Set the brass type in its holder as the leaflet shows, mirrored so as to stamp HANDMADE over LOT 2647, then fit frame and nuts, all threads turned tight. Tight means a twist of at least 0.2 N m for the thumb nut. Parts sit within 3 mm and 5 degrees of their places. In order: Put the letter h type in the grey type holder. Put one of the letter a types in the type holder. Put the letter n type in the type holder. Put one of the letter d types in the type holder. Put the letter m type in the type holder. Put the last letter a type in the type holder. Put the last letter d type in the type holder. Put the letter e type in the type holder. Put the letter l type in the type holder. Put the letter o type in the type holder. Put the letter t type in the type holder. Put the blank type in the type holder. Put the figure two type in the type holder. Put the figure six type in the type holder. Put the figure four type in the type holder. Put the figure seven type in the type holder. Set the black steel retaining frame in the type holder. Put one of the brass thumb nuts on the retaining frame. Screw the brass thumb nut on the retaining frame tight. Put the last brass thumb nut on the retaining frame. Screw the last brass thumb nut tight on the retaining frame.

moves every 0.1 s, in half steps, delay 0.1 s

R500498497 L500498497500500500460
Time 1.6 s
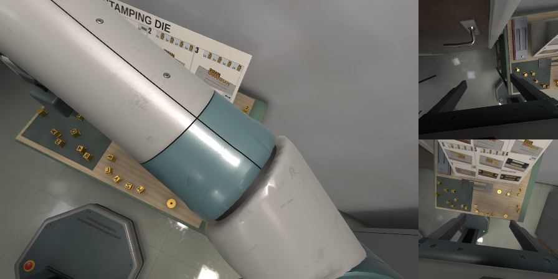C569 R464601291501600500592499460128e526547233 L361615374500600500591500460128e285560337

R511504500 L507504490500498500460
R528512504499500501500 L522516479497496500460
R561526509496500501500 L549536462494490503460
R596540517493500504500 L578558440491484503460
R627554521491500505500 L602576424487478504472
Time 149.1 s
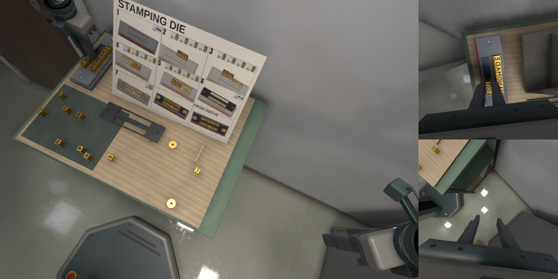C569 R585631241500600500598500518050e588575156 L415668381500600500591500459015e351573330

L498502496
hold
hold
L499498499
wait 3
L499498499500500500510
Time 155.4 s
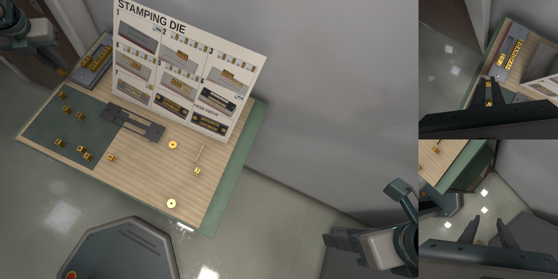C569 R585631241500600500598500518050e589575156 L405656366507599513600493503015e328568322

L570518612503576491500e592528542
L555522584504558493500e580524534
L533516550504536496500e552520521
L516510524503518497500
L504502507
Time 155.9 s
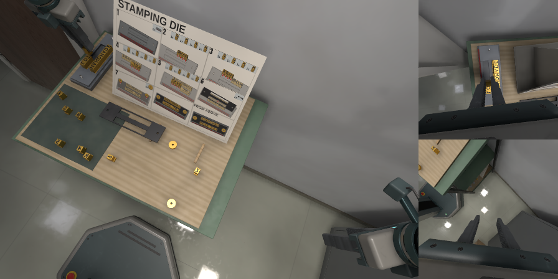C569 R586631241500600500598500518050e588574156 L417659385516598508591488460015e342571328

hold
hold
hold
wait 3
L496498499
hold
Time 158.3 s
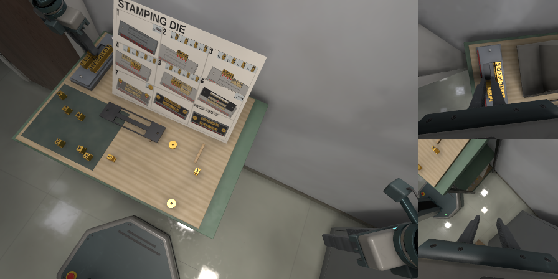C569 R585631241500600500598500518050e588575156 L417666386515598508590489459015e342575328

L500508494509500517500
L498506493507500512500
L497504492
hold
L497500494
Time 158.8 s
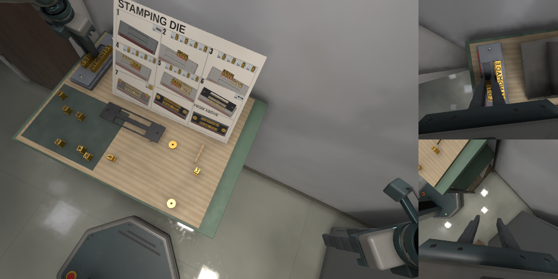C569 R585631241500600500598500518050e588575156 L417668385506599513591500459015e346574329

hold
hold
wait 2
L499500499500500500510
L499500499500500500506
L499498499
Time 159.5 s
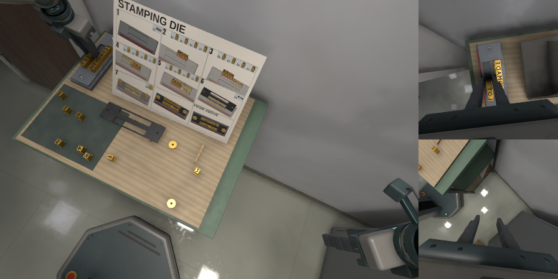C569 R585631241500600500598500518050e588575156 L417668384506599513591500459025e346574329

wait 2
L499496499
L499488499
L499474499e507484501
L504464487497506500505
L510462469497516500500
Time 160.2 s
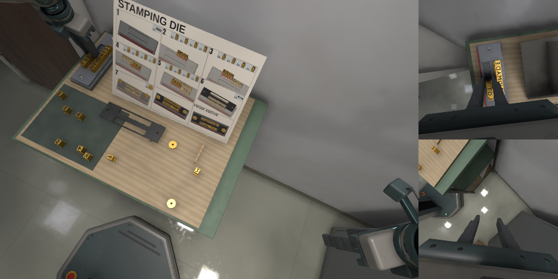C569 R585631241500600500598500518050e588575156 L417666384506599513591500459023e346572329

L525464435497534500500
L540470398497554503500
L555476368496572504500
L566482348495584506500e519482504
L578488343495588506500e536486509
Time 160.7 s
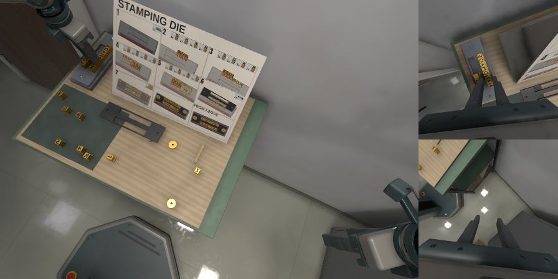C569 R585631241500600500598500518050e588575156 L424660368508599509574500433026e344568328

L590494343495590506500e563484515
L604496351495592506500e588488520
L617498360496592507500e617490522
L627498370496592507500e638492519
L633500375497592509500
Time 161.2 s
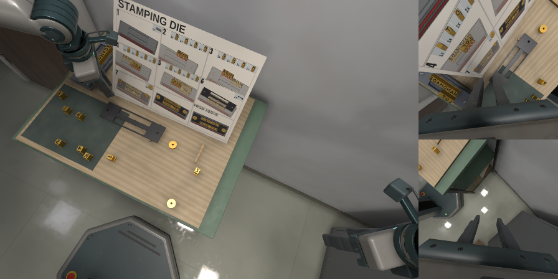C569 R585631241500600500598500518050e588575156 L444659339506600502521501402026e361565331

L636498381499590507500
L638498382500588506500
L638498382500578506500e672502486
L638498382502562504500e675502474
L638500382501542501500e670504465
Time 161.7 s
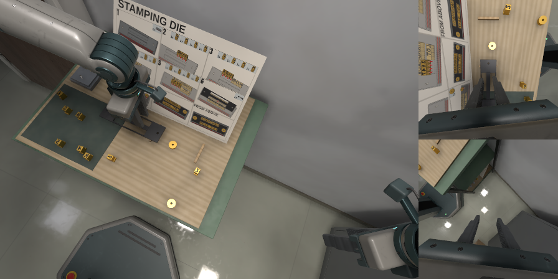C569 R586631241500600500598500518050e588575156 L471659316501600500463500407026e394565331

L638504382500524500500e665512455
L636510384e660518447
L632518385e652528440
L617526398e632534440
L593534418e609534445
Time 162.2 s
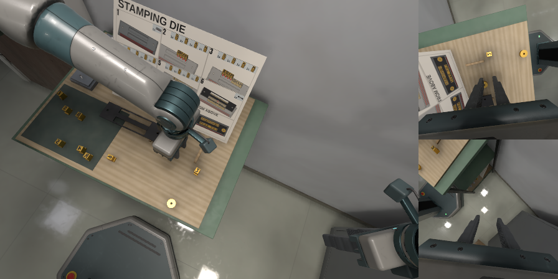C569 R586631241500600500598500518050e588574156 L499661294499600500450499413026e425568321

L562530446e572528461
L533520471e540520477
Le517514491
hold
hold
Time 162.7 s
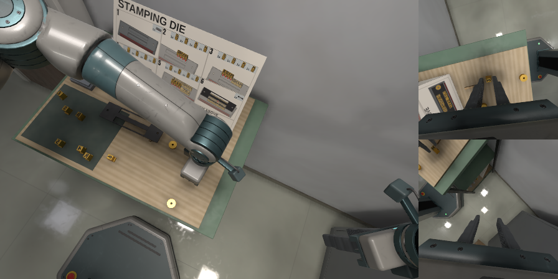C569 R586631241500600500598500518050e588574156 L509666285500600500450500413026e434571316

hold
hold
hold
hold
L497508497
L497518494
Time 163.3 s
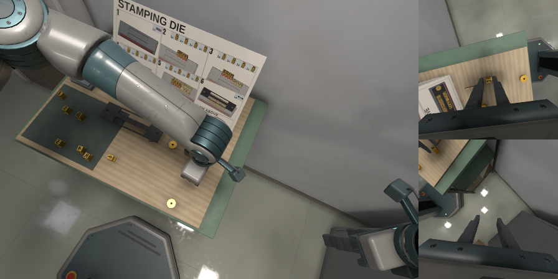C569 R586631241500600500598500518050e588574156 L509666285500600500450500413026e434571316

L497528494500498500500
L498530496
L499526499
L499518499
L497510500
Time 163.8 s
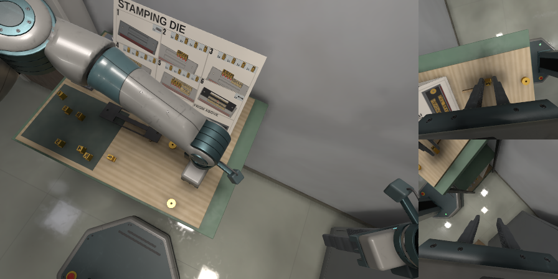C569 R586631241500600500598500518050e588574156 L509671284500600500451500413026e435575316

L496504499500500500474
hold
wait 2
L499498499
L499486499
L499472499
